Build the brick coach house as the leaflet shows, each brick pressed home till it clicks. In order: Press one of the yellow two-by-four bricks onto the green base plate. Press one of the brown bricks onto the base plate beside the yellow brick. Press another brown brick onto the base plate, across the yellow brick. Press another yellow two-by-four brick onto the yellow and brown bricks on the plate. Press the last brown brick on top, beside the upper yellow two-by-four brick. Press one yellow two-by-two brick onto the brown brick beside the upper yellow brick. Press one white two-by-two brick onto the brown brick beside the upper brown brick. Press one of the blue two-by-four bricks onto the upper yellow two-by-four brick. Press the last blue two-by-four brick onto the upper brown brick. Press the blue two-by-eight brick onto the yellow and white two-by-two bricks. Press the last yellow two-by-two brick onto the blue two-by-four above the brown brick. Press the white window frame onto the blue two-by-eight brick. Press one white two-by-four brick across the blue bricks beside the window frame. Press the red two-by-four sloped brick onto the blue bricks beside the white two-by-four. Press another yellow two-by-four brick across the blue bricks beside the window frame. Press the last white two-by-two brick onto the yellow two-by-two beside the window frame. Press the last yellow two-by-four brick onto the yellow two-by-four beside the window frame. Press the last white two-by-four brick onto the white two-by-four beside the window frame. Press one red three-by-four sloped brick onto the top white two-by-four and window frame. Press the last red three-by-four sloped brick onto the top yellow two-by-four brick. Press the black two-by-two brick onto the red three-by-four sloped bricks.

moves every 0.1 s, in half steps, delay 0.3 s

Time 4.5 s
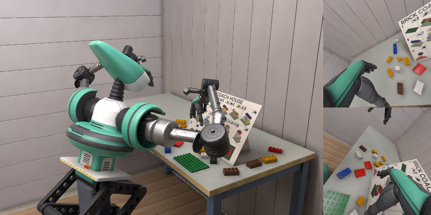C517 R542622597500600500475500597096t515488623i524605624m506606625r490540566l479539560e545607499 L476597666500600500431500427096t515512623i521394624m504394625r487393622l472396602e389584682

R493502519t500506501i500491501m500494500
R487504538500502500500t500511501i500486501m500488500
R480508563500504500500t500511501i500488500m500488500
R476514585500506500500t500513500i500491499m500488500
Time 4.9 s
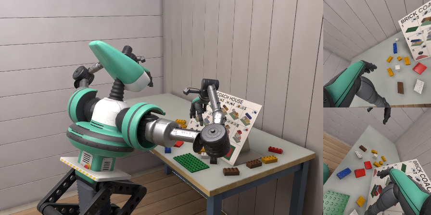C517 R542622598500600500475500597096t515488623i524604625m506606625r490540566l479539560e546607499 L476597666500600500431500427096t515512623i521394624m504394625r487393622l472396602e388584682

R469520603502508501500t500506500i500496500m500495500
R465524615502510501500t500506500i500498500m500495500e536510614
R462522620502514501500t500504500i500498500m500498500e528506622
R459520622501518498500t500508500i500495500m500496500r500500498l500500498e518502626
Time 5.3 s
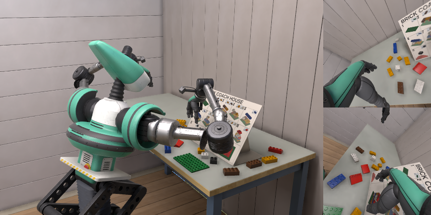C517 R538624611500600499478501598072t515503624i524588625m506591625r490540566l479539560e552609510 L476597666500600500431500427096t515512623i521394624m504394625r487393622l472396602e388584682

R456518620501524498500t500501500i500499500m501499500r499500500l501500500e506496624
R456518620502528499500i500501500r500500501e496492624
R459518622502532499500t500497500r500500501l500500501e487490621
R468524622502534499500e476494620
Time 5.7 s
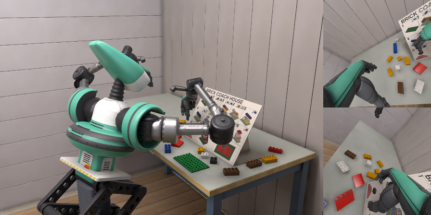C517 R531628635500600499489501599062t515509624i524585625m506588625r490540565l478539559e558611534 L476597666500600500431500427096t515512623i521394624m504394625r487393622l472396602e388584682

R480526623502532499500i500501500e468494614
R492534623502530499500e460498605
R507540621502526499500e456504598
R516544619502524499500e449506592
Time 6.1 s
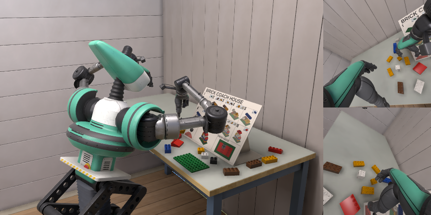C517 R523633660499600499510501599065t515507624i524587625m507588625r490540566l478539560e556609559 L476597666500600500431500427096t515512623i521394624m504394625r487393622l472396602e388584682

R523546610502520499500
R523544602502518499500
R520540583502516499500
R517534565502512499500
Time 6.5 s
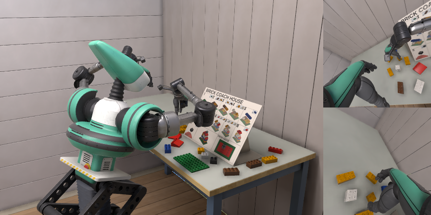C517 R525641684499600499527501596066t515507624i524587625m507588625r490540566l478539560e547609579 L476597666500600500431500427096t515512623i521394624m504394625r487393622l472396602e388584682

R511526541502508499500
R508520523
R506512508
hold
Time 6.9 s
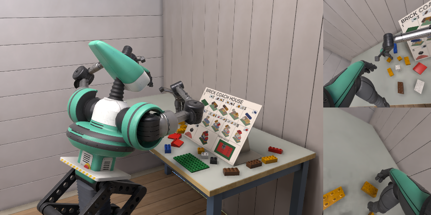C517 R528649700499600500536500593066t515507624i524587625m507588625r490540566l478539560e535611594 L476597666500600500431500427096t515512623i521394624m504394625r487393622l472396602e388584682

hold
hold
hold
hold
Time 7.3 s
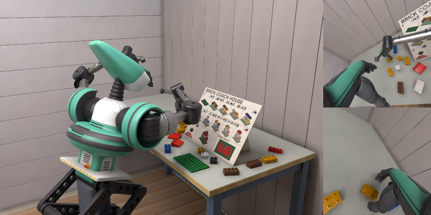C517 R529650701499600500537500593066t515507624i524587625m507588625r490540566l478539560e534612595 L476597666500600500431500427096t515512623i521394624m504394625r487393622l472396602e388584682

R502514501500502500500t500503500i500497500m500497500
R505530504t500509500i500491500m500492500
R503540503t500512500i500488500m500488500
R502536501t500512500i500488500m500488500
R498526499t500510500i500488500m500488500
R500514500t500509500i500488500m500488500
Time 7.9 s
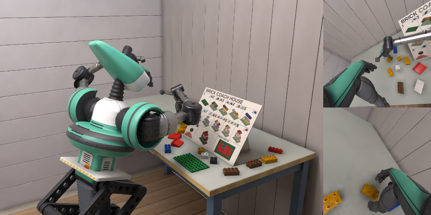C517 R529653701500600500538500593060t515510624i524584625m507585625r490540566l478539560e534614595 L476597666500600500431500427096t515512623i521394624m504394625r487393622l472396602e388584682

R500506500t500509500i500489500m500489500
Rt500509500i500498500m500494500
Rt500507498i499496499m499497498
Rt502523493i498489496m499490495r500500497l501500498
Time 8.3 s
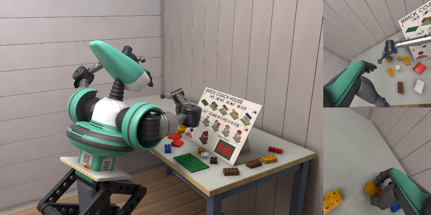C517 R529659702500600500538500593031t515523624i524568625m507569626r490540566l478539560e533616595 L476597666500600500431500427096t515512623i521394624m504394625r487393622l472396602e388584682

Rt504535485i497481493m499483491
Rt504537484i497480493m499482492r500500497l501500497
Rt504538483m499481491r500500497
R501494498i498480492r500500497l501500497e502490501
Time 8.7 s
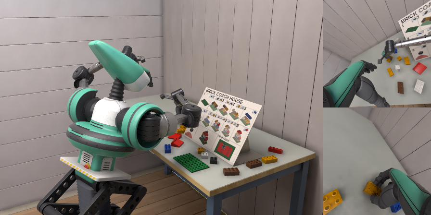C517 R529659702500600500538500593026t515525624i524566625m506567625r490540565l479539559e533616595 L476597666500600500431500427096t515512623i521394624m504394625r487393622l472396602e388584682

R501484498r500500497
R500466500t504536485i498481493m499482492r500500497l500500498
R498446499t504534486i497482494m498483493r500501497l500500498
R505428491500506500500t504533487i497484494m498484493l500500498
R516418473500514500500t504531488i497484495m498485494r500501498l500501498
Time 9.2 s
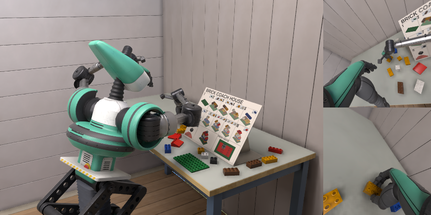C517 R530658701500600500538500593025t515526624i524566625m507566625r490540561l479539555e534615594 L476597666500600500431500427096t515512623i521394624m504394625r487393622l472396602e388584682

R520426443500518500500
R512452412500514500500t504530489i498484495r499501499l500501499e560478436
R498480391l500501499e570492416
R481498384498498501500t504529489m500486494r500501499e562504414
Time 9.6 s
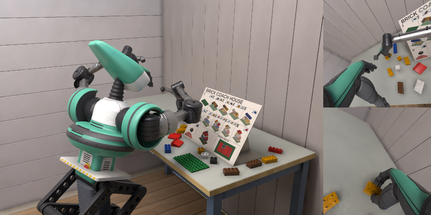C517 R531643698500600501543500590025t515526624i524566625m506566625r490541558l479540552e537608591 L476597666500600500431500427096t515512623i521394624m504394625r487393622l472396602e388584682

R470510394498490501500i498484495r500501499l500501499e550512420
R470512408498488501500
R475512428498490501500
R481508449498492501500t503531488i498483494m499485494r500501499
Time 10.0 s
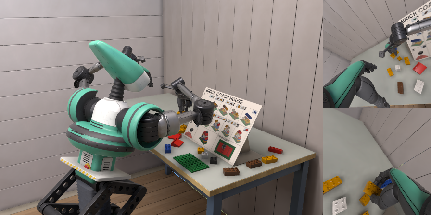C517 R531639680500600501547499588026t515526624i524566625m506566625r490541557l478541552e547608579 L476597666500600500431500427096t515512623i521394624m504394625r487393622l472396602e388584682

R488506470
R494504486
hold
hold
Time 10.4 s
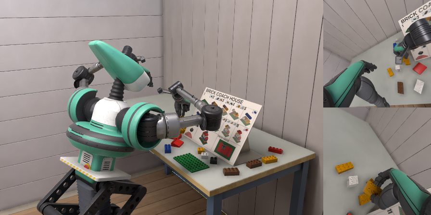C517 R526641665500600501541499591026t515526624i524566625m506566625r490542556l478542551e553610567 L476597666500600500431500427096t515512623i521394624m504394625r487393622l472396602e388584682

hold
R498494499 L498494499
R498478499e493504502 L497480497e511500505
R498460499502498499500e485502502 L497464497501500498500e517492505
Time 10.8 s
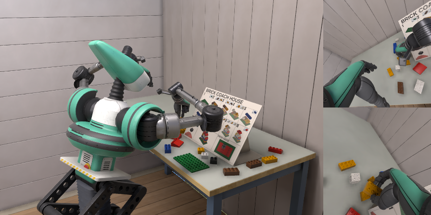C517 R525642664500600500540500592025t515526624i524566625m506566625r490543555l478542551e553610566 L476597666500600500431500427096t515512623i521394624m504394625r487393622l472396602e388584682

R496444499e477492500 L497450495e518482503
R497440497501500498500e475482501 L495442495502500499500e517472499
R499442498e475476501 L497444497e514468496
R500454500e478474498 L500452500e508466494
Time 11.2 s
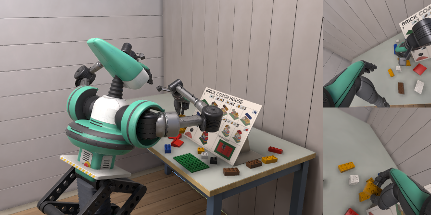C517 R525636664500600501539499592025t515526624i524566625m506566625r490543555l478542551e552611566 L475592666501600500431501427096t515512623i521394624m504394625r487393622l472396602e390584683

R499462502e479470494 L501462502e502468492
R500460500e479468494 L502458501e502466492
R500456500e479468494 L500458500e502466492
R500456500e478470496 L500456500e505466491
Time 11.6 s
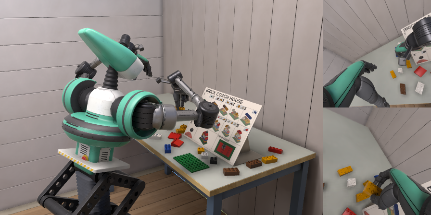C517 R525625663501600501540499592025t515526624i524566625m506566625r490543555l478542551e547606566 L475581665501600501431502427096t515512623i521394624m504394625r487393622l472396602e392578682

R500460500e478472496 L499460502e505468491
R499460502e478472498 L501460502499498502500e508470492
R502464501e476476497 L502464501e510474493
R500470500e474480497 L504468501e507478491
